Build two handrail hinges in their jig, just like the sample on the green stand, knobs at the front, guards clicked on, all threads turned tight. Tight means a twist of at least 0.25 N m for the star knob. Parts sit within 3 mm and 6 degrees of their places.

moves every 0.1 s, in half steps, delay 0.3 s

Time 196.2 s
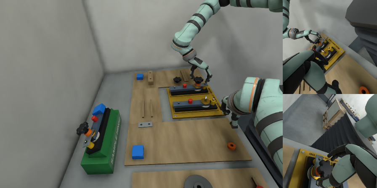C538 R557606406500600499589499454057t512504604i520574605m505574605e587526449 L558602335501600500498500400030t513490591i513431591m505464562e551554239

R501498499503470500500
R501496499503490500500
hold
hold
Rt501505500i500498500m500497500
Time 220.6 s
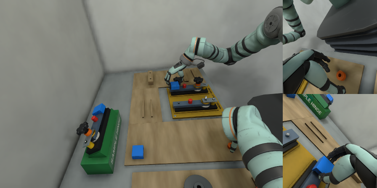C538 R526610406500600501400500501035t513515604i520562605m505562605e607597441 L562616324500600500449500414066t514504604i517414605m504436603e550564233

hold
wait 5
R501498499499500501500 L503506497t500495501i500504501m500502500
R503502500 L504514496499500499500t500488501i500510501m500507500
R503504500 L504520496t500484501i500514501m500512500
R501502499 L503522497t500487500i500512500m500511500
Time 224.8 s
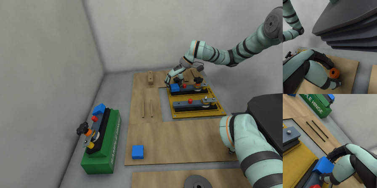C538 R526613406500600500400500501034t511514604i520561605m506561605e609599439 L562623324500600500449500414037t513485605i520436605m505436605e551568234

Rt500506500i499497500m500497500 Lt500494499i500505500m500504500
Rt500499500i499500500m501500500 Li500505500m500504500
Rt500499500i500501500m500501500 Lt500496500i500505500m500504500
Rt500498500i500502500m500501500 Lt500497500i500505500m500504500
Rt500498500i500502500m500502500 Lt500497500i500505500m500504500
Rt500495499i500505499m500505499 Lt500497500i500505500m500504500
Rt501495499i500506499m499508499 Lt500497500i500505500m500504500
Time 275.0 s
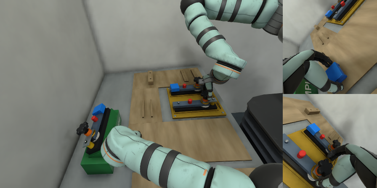C538 R555605376500600500502500600058t512504604i520574605m506574605e544525413 L480621323499600500496500400053t513494605i520428605m505428605e541565266

R500498500500504500500t500505500i500495500m500495500
Rt500505500i500495500m500495500
R501498499500502500500t500505500i500495500m500495500
Rt500504500i500495500m500495500
R503498500t500504500i500496500m500495500
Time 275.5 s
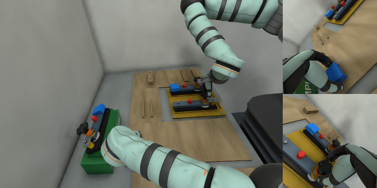C538 R555605376500600500505500600045t512510604i520567605m506568605e544525413 L480621323499600500496500400053t513494605i520428605m505428605e541565266

Rt500499500i500501500m500496500
R503498500500506500500t501504500i500499500m500499500
R503498500500522500500t501514498i499494499m500496499
R503498500500544500500t502523495i499489498m499491497
R504498499500570500500
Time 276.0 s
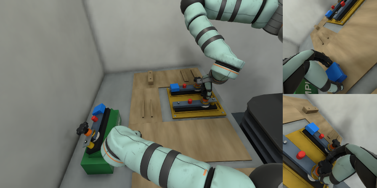C538 R555605376500600500506500600038t512513605i520563605m506562605e544525413 L480621323499600500496500400053t513494605i520428605m505428605e541565266

R504498499500592500500t502516497i499492499m499493498
R506496500500602500500m500493498
R504496499500604500500t502517496i499491498m500492498
R504498499500602500500t502520495i499490497m500491497
R504498499500602500500t502521495i499489498m499490497e531500556
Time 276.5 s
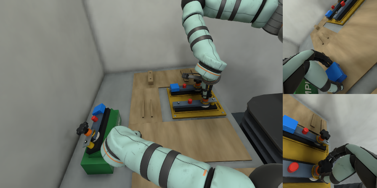C538 R555605376500600500562500578034t512516604i520562605m505562605e546524416 L480621323499600500496500400053t513494605i520428605m505428605e541565266

R503496497500602500500t502522494i499489498
R503496497500602500500
R503498497500602500500i499488497m500490497e550498560
R501498496500602500500
R501498496500602500500
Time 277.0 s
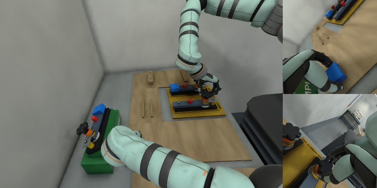C538 R555605376500600500600500491033t512516604i520562605m505562605e554524430 L480621323499600500496500400053t513494605i520428605m505428605e541565266

R501496496499602501500
R500498497499602501500e563486542
R500498497500598500500
R499496496500580500500
R500496497499556501500
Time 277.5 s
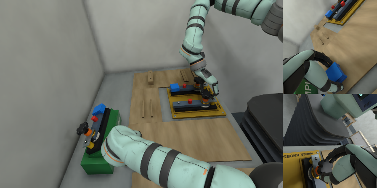C538 R555606375500600500547500412033t512516604i520562605m506562605e570523447 L481621323499600500497500400053t513494605i520428605m505428605e541565266

R501496496499530501500
hold
hold
hold
Rt501517496i499492498m499493498
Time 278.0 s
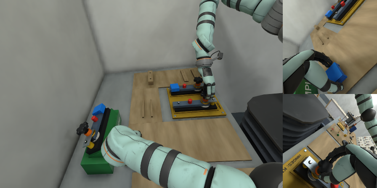C538 R555606375500600500494499400033t513516604i520562605m506562605e580519451 L481621323499600500497500400053t513494605i520428605m505428605e541565266

Rt500506499i500497499m500497499
Rt500499500i500501500m500501500
Rt500499500i500501500
Rt500499500i500502500m500502500
Rt500499500i500503500m500503500
Rt500495500i500506500m500506500
Rt500490499i500510500m500510500
Rt500491500
Rt500495500
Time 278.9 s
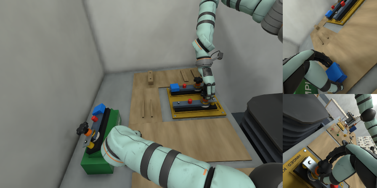C538 R555605375500600500495500400040t513512604i520565605m506565605e580519451 L480621323499600500497500400053t513494605i520428605m505428605e541565266

Rt500499500
Rt500501500
R501498499500498500500
R503498500501478499500
R504496499501454499500
R503496497500428500500e461516482
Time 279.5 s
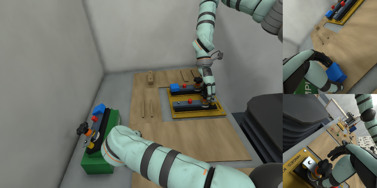C538 R555605375500600500495500400057t513504604i520574605m506574605e580519451 L480621323499600500496500400053t513494605i520428605m505428605e541565266

R504496499499408501500
R504496499500400500500
R503496500500398500500e432510449
R503498500500396500500
R503498500501396501500
